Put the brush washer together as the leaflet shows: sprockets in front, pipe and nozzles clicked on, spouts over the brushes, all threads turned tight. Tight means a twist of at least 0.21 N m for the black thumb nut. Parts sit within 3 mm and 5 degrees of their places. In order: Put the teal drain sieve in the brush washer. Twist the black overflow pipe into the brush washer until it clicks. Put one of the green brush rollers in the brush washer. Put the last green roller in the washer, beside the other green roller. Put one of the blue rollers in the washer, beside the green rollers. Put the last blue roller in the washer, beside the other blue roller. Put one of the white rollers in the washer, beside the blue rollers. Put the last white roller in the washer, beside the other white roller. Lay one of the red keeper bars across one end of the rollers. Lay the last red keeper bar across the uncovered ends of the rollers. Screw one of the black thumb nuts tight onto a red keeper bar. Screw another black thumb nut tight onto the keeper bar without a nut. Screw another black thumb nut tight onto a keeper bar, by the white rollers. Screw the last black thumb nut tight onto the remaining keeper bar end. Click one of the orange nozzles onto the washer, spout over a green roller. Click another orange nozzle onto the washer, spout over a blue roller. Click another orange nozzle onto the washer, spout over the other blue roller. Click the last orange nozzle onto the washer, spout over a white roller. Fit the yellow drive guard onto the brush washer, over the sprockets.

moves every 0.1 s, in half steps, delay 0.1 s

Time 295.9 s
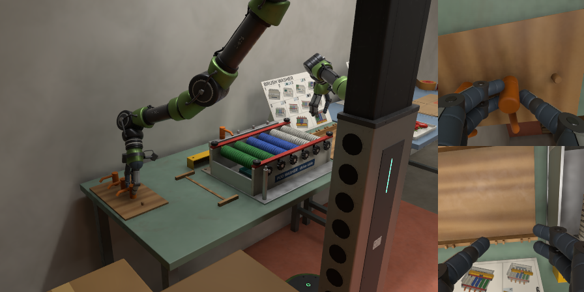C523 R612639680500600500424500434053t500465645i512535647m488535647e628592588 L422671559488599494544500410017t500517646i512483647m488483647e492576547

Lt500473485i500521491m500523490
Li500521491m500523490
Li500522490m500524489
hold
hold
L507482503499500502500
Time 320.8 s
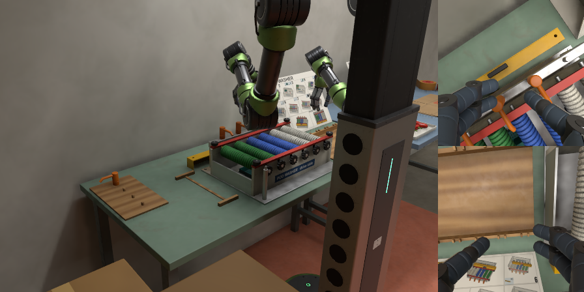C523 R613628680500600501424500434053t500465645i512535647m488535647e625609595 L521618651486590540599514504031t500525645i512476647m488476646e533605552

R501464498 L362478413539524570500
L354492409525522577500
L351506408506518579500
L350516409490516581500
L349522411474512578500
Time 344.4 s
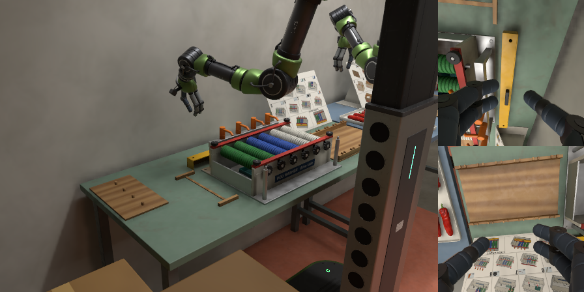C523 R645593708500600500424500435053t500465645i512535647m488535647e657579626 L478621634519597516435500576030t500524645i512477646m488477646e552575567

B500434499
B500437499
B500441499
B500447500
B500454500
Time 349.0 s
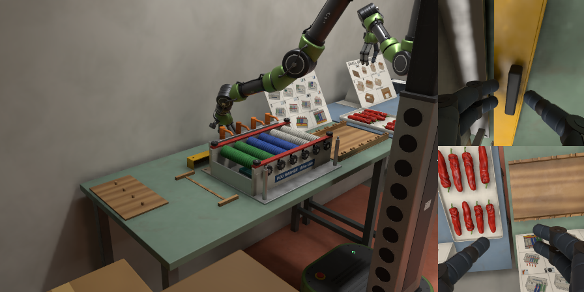C523 R680593738500600500424500435053t500465645i512535647m488535647e692579655 L511666662529595508434514574030t500524645i512477646m488477646e571568606

Lt500495500m500504500
Lt500495500i500504500m500504500
Lt500495500i500504500m500504500
Lt500495500i500504500m500504500
Lt500495500i500504500m500504500
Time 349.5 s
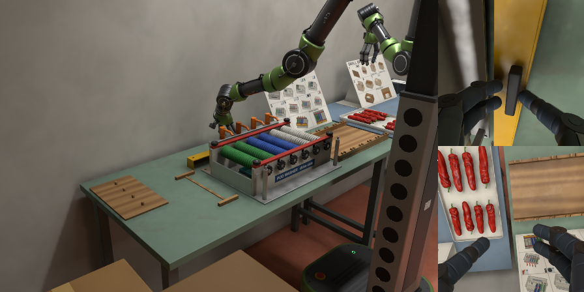C523 R680593738500600500424500435053t500465645i512535647m488535647e692579655 L510666662529595508434514574017t500517646i512483646m488483646e571568606

Lt500501500i500504500m500504500
Lt500502500i500504500m500504500
Li500504500m500499500
Li500504500
Lt500499500i500499500m500501500
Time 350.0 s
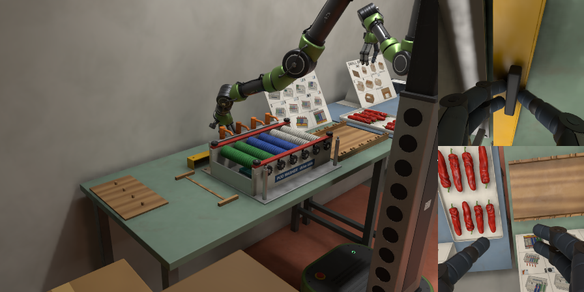C523 R680593738500600500424500435053t500465645i512535647m488535647e692579655 L511666662529595508434514574013t500517646i512487647m488486647e571568606

Lt500487495i500508497m500510497
Lt500477488i500517492m500519492
Lt500471483i500524488m500524488
hold
Lt500474485
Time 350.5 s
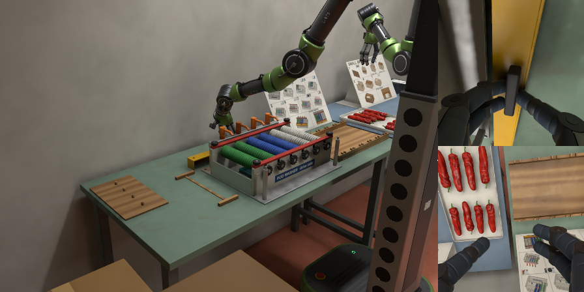C523 R680593738500600500424500435053t500465645i512535647m488535647e692579655 L511666662529595508434514574008t500513644i512488646m488488646e571568606

hold
hold
L503474499
L503450499502500501500
L503414499505500504500
L503386497508500508500
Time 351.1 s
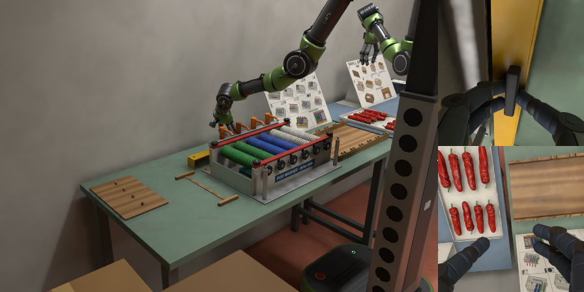C523 R680593738500600500424500435053t500465645i512535647m488535647e692579655 L510662662529595508434514574007t500513644i512488646m488488646e575571603

L503360497511500514500
L504344495514500517500
L504338495515500520500
L503340497515500520500
L503352497514500517500
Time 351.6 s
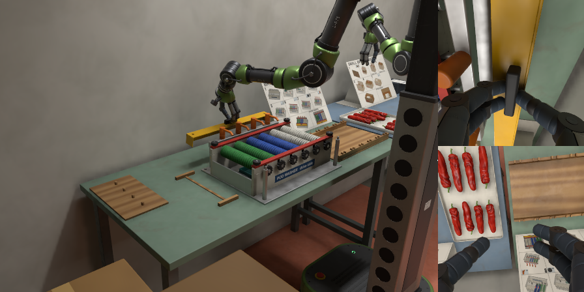C523 R680593738500600500424500435053t500465645i512535647m488535647e692579655 L511634662519597516434500575007t500513644i512488646m488488646e588576595

L503366497513500515500
L503384497510500511500
L503402497508500508500t500475486i500524487m500524488
L501422498
L501438498503502503500
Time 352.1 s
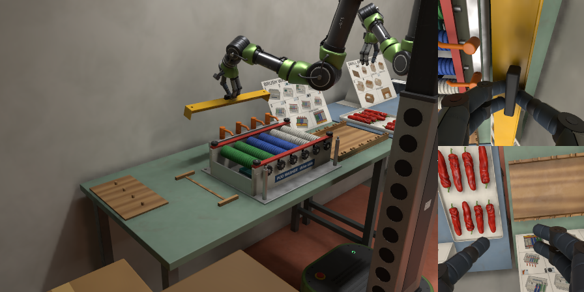C523 R680593738500600500424500435053t500465645i512535647m488535647e692579655 L511610661509597524434488574007t500513644i512489646m488488646e590577594

L500460500
hold
hold
hold
hold
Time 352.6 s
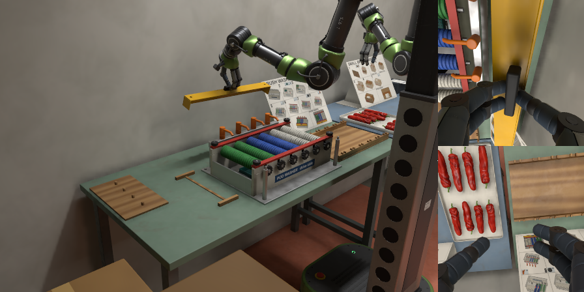C523 R680593738500600500424500435053t500465645i512535647m488535647e692579655 L510604662508597524435487575007t500513644i512489646m488488646e589576594

B499497500
B495488500
B490475501
B485463501
B481453501
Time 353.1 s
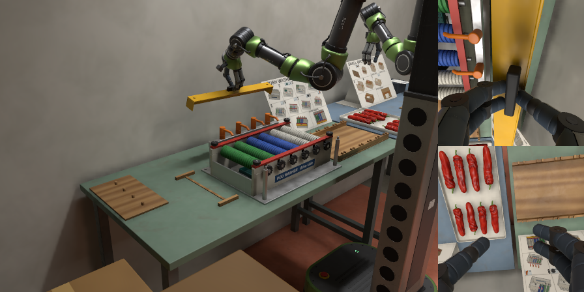C523 R688592741501600500424501435053t500465645i512535647m488535647e701579658 L518604664509597525434487574007t500513644i512489646m488488646e599576597

B478446501
B477441501
B477441501
B478444501
B480450501
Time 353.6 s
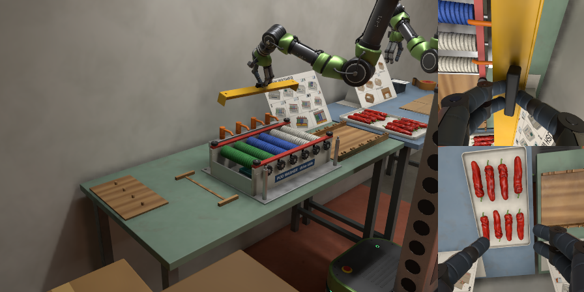C523 R720593752500600500425500434053t500465645i512535647m488535647e731579669 L550603675508597524434487574007t500513644i512489646m488488646e629576607

B483458501
B487469501
B493481501
L494500493
Lt500475487
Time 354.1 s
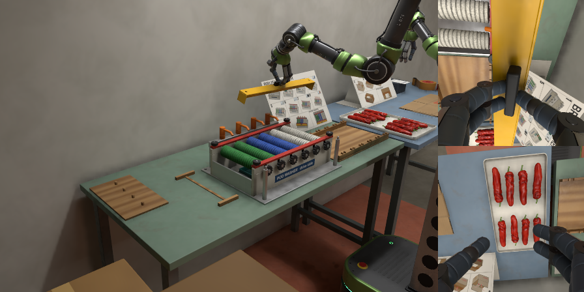C523 R734593757500600500425500434053t500465645i512535647m488535647e746579674 L565603679508597524434487574007t500513644i512489646m488488646e643576612

B499500500
B499498500
B498497500
B498495500
B498494500
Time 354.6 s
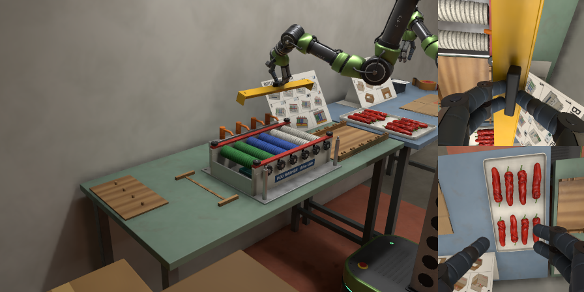C523 R734593757500600500425500434053t500465645i512535647m488535647e747579674 L565604679508597524434487574007t500513644i512489646m488488646e645576612

B498494500
B497494500
B497493500
B497492500
B497492500
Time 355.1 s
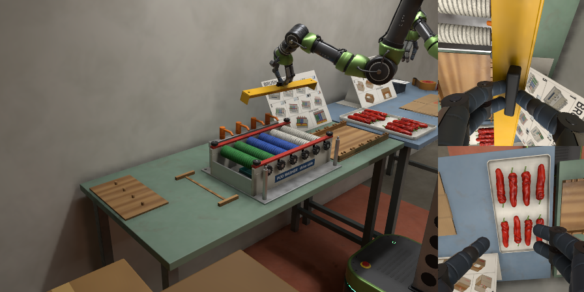C523 R738593758500600500425500434053t500465645i512535647m488535647e750579676 L568604680508597524434487574007t500513644i512489646m488488646e648576613

B496491500
B496491500
B496490500
B496490501
B496490501
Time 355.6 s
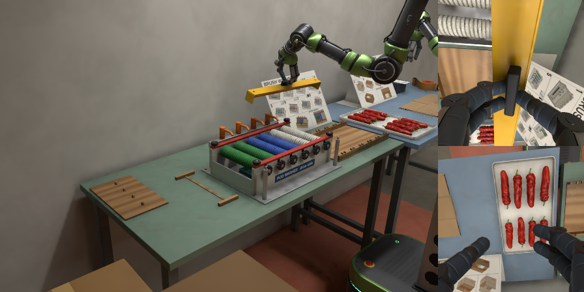C523 R743593760500600500425500434053t500465645i512535647m488535647e755579677 L574604682508597524434487574007t500513644i512489646m488488646e654576615

B496490500
B496489500
B496489500
B496490500
B496490500
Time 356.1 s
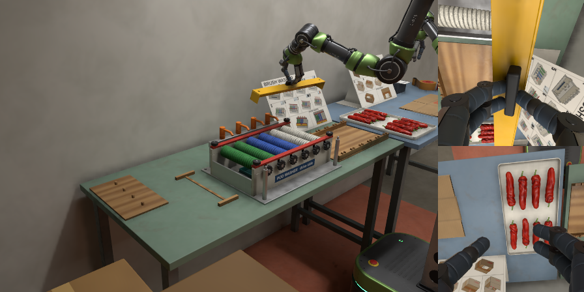C523 R748593762500600500425500434053t500465645i512535647m488535647e761579679 L579604684508597524434487574007t500513644i512489646m488488646e659576617

B496490501
B496491500
Lt500476488i500524487m500524487 B497491500
B497492500
B497492501
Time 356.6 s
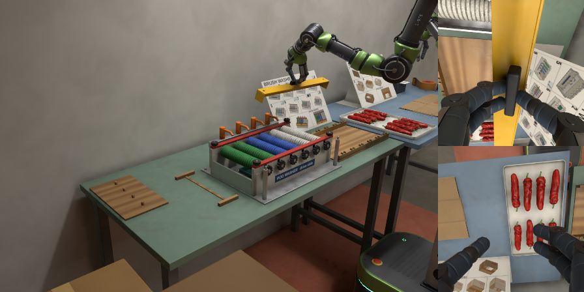C523 R753593764500600500425500434053t500465645i512535647m488535647e766579681 L584604685508597524434487574007t500513644i512489646m488488645e664576619

B497493500
B497493500
B497494500
B498495500
B499496500
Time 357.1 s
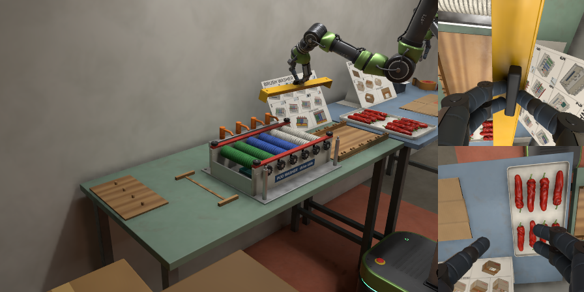C523 R757593765500600500425500434053t500465645i512535647m488535647e769579682 L588603686508597524434487574007t500514644i512489646m488489645e667576620

B499496500
hold
B499498500
hold
hold
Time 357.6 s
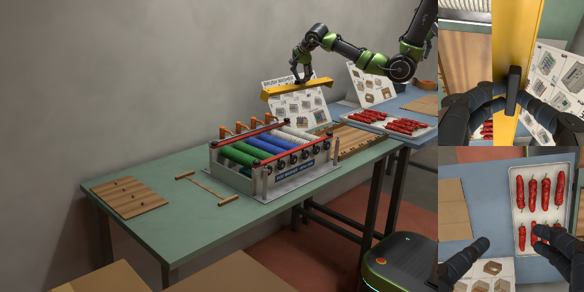C523 R758593766500600500425500434053t500465645i512535647m488535647e770579683 L589604687508597524434487574007t500514644i512489646m488489645e669576620

hold
hold
hold
hold
hold
hold
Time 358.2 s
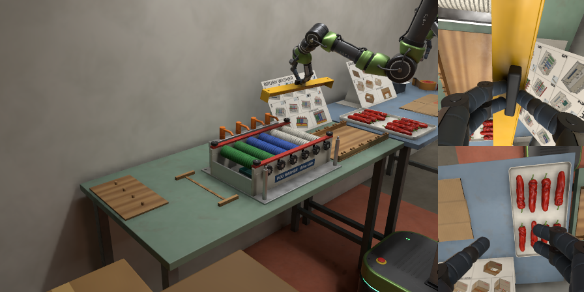C523 R758593765500600500425500434053t500465645i512535647m488535647e770579683 L589604687508597524434487574007t500514644i512489646m488489645e669576620

hold
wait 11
B494499500
B480498500
B464496500
B454495500
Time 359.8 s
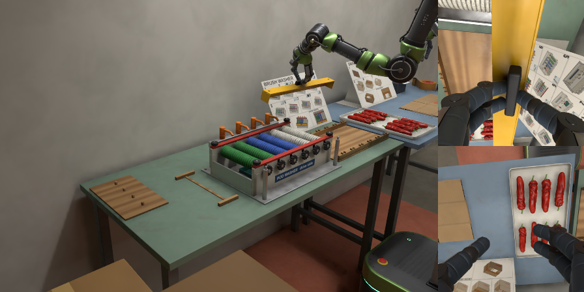C523 R760593763501600500425500434053t500465645i512535647m488535647e776579677 L591605685509597524434488574007t500514644i512489645m488489645e675577615

B453495500
B460496500
B475498500
B491496500
B501486500
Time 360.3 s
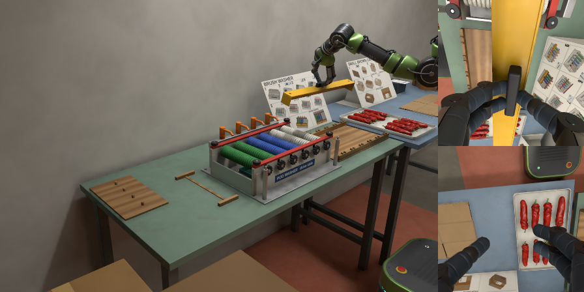C523 R778592746499600501425500434053t500465645i512535647m488535647e789579667 L609602668507597525434486574007t500514644i512489645m488489645e687576604

B503471500
B502458500
B500453500
B499455500
B498466499
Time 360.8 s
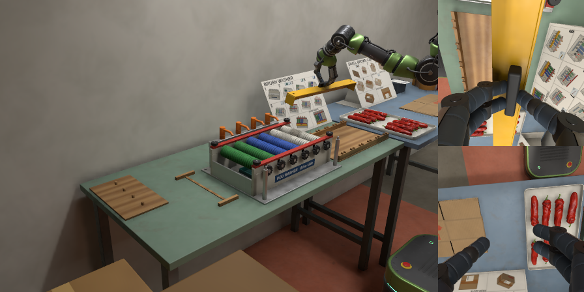C523 R789593762500600500425500434053t500465645i512535647m488535647e803579680 L620604684508597524434487574007t500514644i512489645m488489645e702577617

B499482500
hold
hold
hold
hold
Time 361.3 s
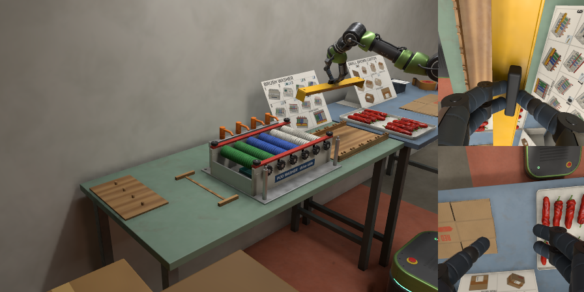C523 R792592765501600500425501434053t500465645i512535647m488535647e807579683 L624604686509597524434487574007t500514644i512489645m488489645e704576620

hold
hold
hold
hold
hold
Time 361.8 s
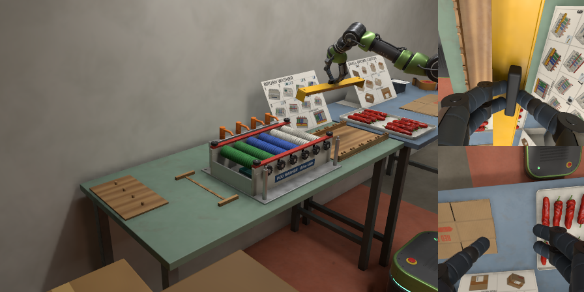C523 R795593766500600500425500434053t500465645i512535647m488535647e807579683 L626603687508597524434487574007t500514644i512489645m488489645e705576620

hold
hold
hold
hold
L493480490501510507500
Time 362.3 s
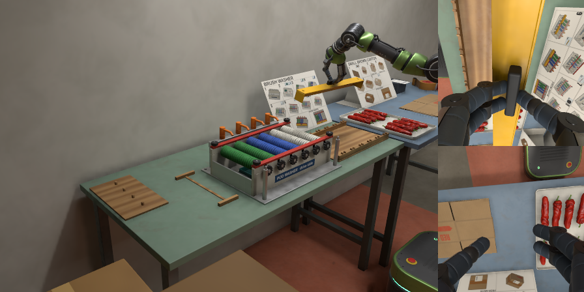C523 R794593765500600500425500434053t500465645i512535647m488535647e807579683 L625604687508597524434487574007t500514644i512489645m488489645e705576620

L474466480501520512500
L447458466502536521500
L424458453503548528500
L404464445501560533500
L392470441498568539500
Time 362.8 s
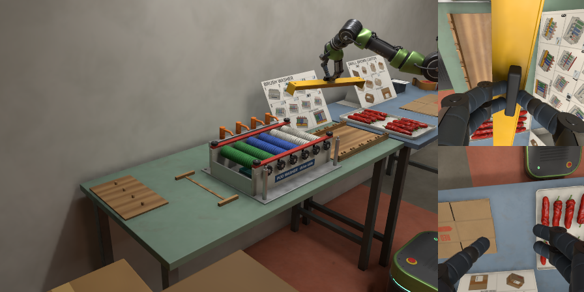C523 R794593765500600500425500434053t500465645i512535647m488535647e807579683 L617598682502597524452480585007t500514644i512489645m488489645e698575621

L389476440497572542500
L391482441494574543500
L393486440490574543500
L397490441485572544500
L400494440483572543500
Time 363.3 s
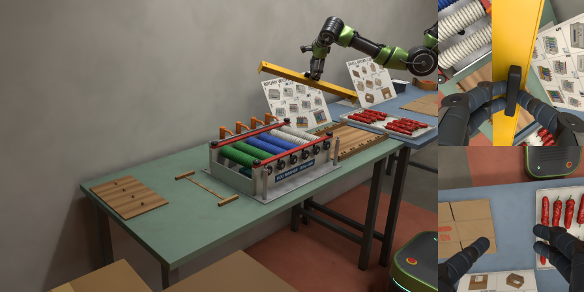C523 R794593765500600500425500434053t500465645i512535647m488535647e807579683 L594594670486596523505478597007t500514644i512489645m488489645e680568620

L405496438479572543500
L408498435475572541500
L413500435472570542500
L417504430469570541500
L423506427465568539500
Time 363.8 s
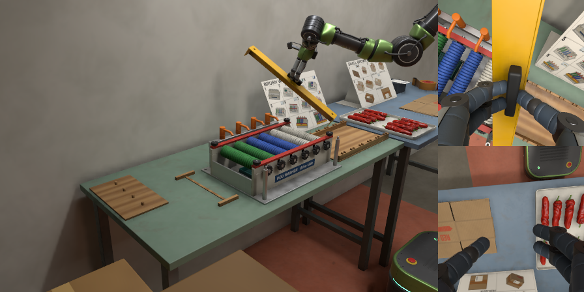C523 R794593765500600500425500434053t500465645i512535647m488535647e807579683 L574595657469593519554501584007t500514644i512489645m488489645e665558619

L433510420461566539500t500474487m500523489
L440514414459566539500
L454518407454564534500
L468522400451564531500
L485526395447562527500
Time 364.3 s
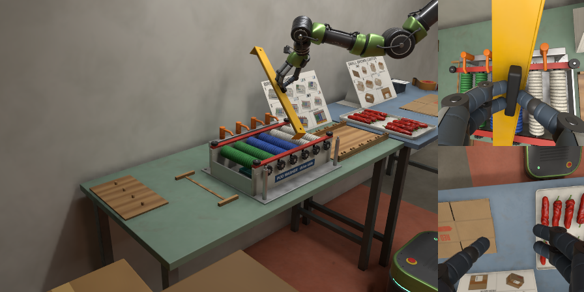C523 R794593765500600500425500434053t500465645i512535647m488535647e807579683 L560598640452587512580538547007t500514645i512489645m488489645e659553616

L504532392445562521500
L524536392443562516500
L540540391441562511500
L555544395440562502500
L565546398442562494500
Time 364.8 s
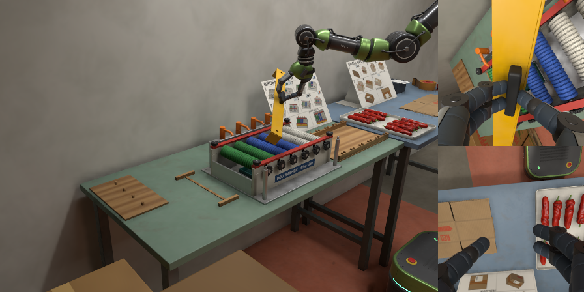C523 R794593765500600500425500434053t500465645i512535647m488535647e807579683 L562606618444583502583556491007t500514645i512490645m488489645e666559613

L571548404446560483500
L570550411452558474500
L564552419459552469500
L556554428467546466500
L546556441475540467500
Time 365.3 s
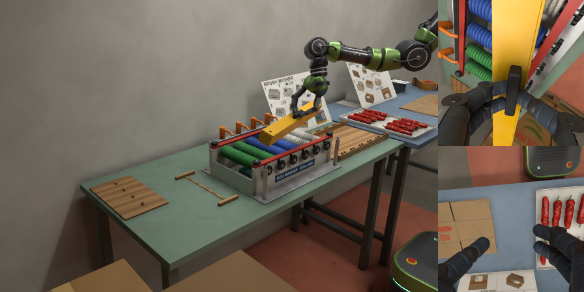C523 R794593765500600500425500434053t500465645i512535647m488535647e807579683 L575616600456590494575533443007t500514645i512490645m488489645e673564611

L533554451482534472500
L519550467487526479500
L511544481492518488500
L506530492
L504514495
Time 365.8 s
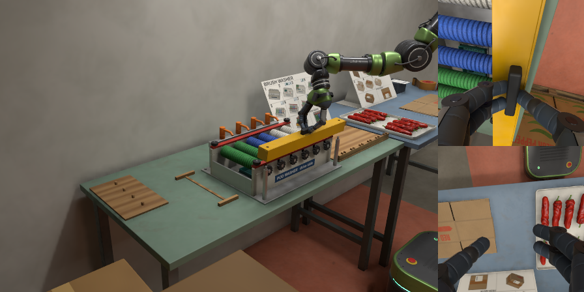C523 R794593765500600500425500434053t500465645i512535647m488535647e807579683 L580628592470595492565515426007t500514645i512490645m488489645e671563610

hold
hold
hold
hold
L502514501497500497500
L501532503493498495500
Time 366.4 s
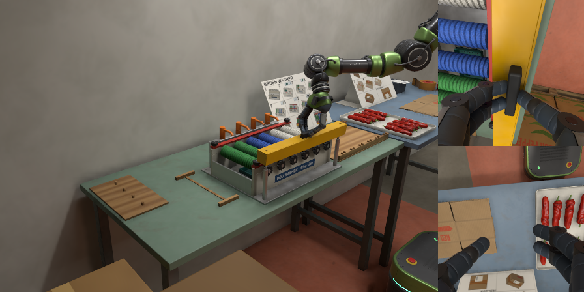C523 R794593765500600500425500434053t500465645i512535647m488535647e807579683 L580629591470595492565514425007t500514645i512490645m488489645e671563610

L499552502492498492500
L499562502492498492500
L502560501493500495500
L504554502
L504540500
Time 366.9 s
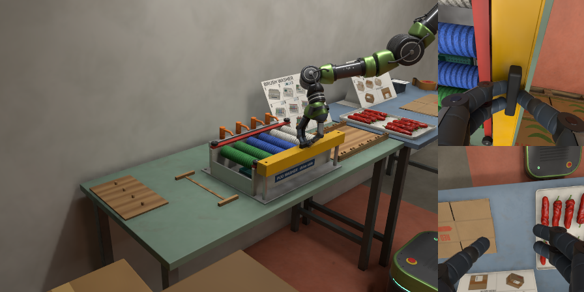C523 R794593765500600500425500434053t500465645i512535647m488535647e807579683 L579641591475596487566507425007t500514645i512490645m488489645e664557611

L504528500
L504514500
hold
Lt500474486i500522489
hold
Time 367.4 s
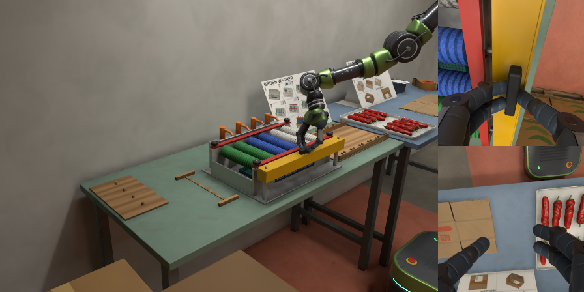C523 R794593765500600500425500434053t500465645i512535647m488535647e807579683 L580645591475596487566507425008t500514645i512490645m488489645e661556611

hold
L503500499t500486494i500512495m500512495
Lt500500501i500501500m500501500
Lt500502500i500499500m500499500
Lt500502500i500497500m500497500
Lt500503499i500496499m500496499
L503500499t500507500i500491500m500491500
Lt500508500i500490501
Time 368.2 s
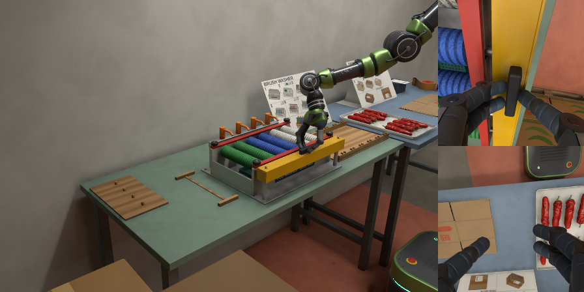C523 R794593765500600500425500434053t500465645i512535647m488535647e807579683 L580645591475596487566507425015t500518645i512486645m488485645e661555611

Lt500505500i500491501
Lt500502500i500493501m500497501
Li500495501
hold
hold
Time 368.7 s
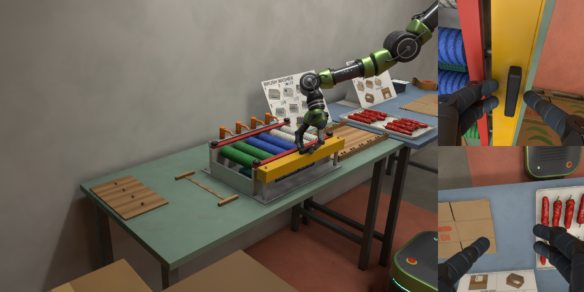C523 R794593765500600500425500434053t500465645i512535647m488535647e807579683 L580645591475596487566507425030t500524645i512476646m488477647e661555611

hold
Li500499501
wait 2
L503488499i500500501
L503472499
L503448497499500502500i500501500
L509424495500500504500
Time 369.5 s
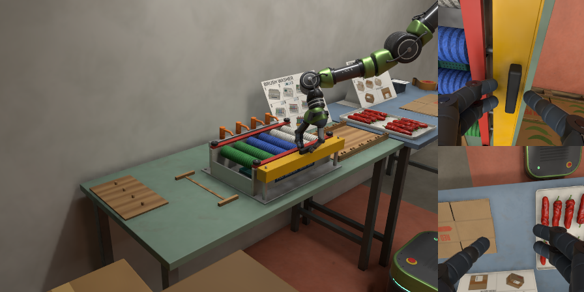C523 R794593765500600500425500434053t500465645i512535647m488535647e807579683 L579642591475596487566507425030t500524645i512475648m488477647e663557611

L516412489499500506500t500508500i500494499m500492500
L519406487499500508500
L518412484499500508500
L518422484499500508500
L516434483
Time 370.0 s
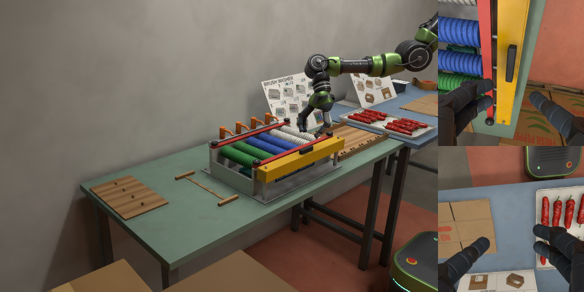C523 R794593765500600500425500434053t500465645i512535647m488535647e807579683 L582625589470594486565510425045t500532645i512470647m488470647e674565610

L515448485
L512464488499498502500
L508478492
hold
hold
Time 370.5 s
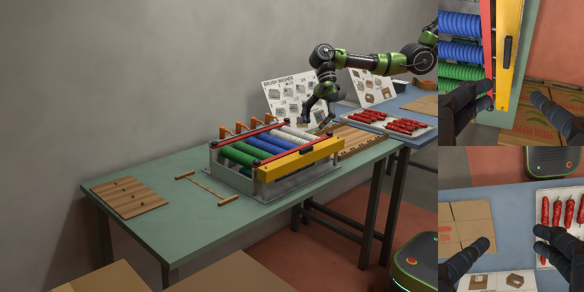C523 R794593765500600500425500434053t500465645i512535647m488535647e807579683 L584618587468594486566511425045t500532645i512470647m488470647e676566609

hold
hold
hold
hold
hold
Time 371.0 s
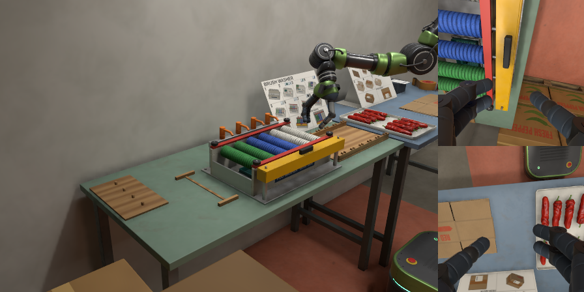C523 R794593765500600500425500434053t500465645i512535647m488535647e807579683 L584618587469594486566511425045t500532645i512470647m488470647e676566609

hold
hold
hold
hold
hold
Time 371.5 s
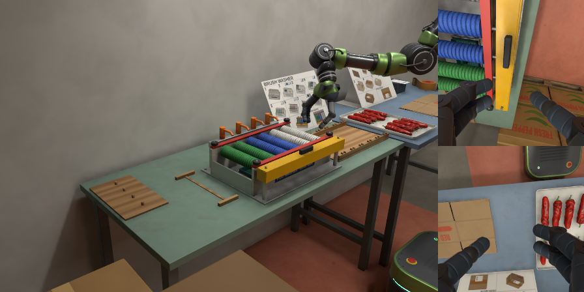C523 R794593765500600500425500434053t500465645i512535647m488535647e807579683 L584618587468594486566511425045t500532645i512470647m488470647e676566609

done
